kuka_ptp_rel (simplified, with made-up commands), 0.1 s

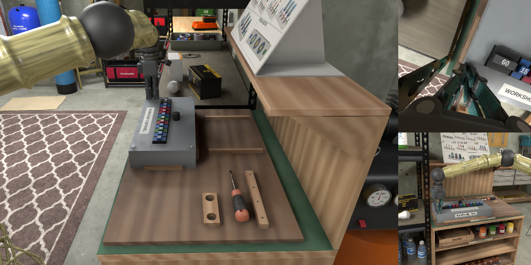R joints 105 0 69 73 -69 -76 -94, 787 228 97, 0 0 -100, -32 -95 0, 8. Torso joints 645. Camera 471 -844 558, 38 77 -50, 90 -44 1

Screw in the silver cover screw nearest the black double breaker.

PTP_REL {A1 0.49, A2 0.01, A3 -0.72, A4 0.26, A5 0.73, A6 0.56, A7 6.74}
GRIP(0.0)
